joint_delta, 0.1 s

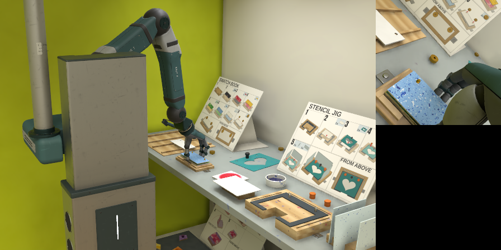R joints 77 51 120 -28 6, 186 -477 31, 6 1 -100, 14 -99 0, 55, tips 15 11 125, 21 82 125, 4 80 125. Torso joints 696. Base. Camera -1390 456 683, 84 -48 -27, -50 -87 0

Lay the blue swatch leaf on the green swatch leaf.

R500505498496500485t500505500i500498500m500499499 B500500500
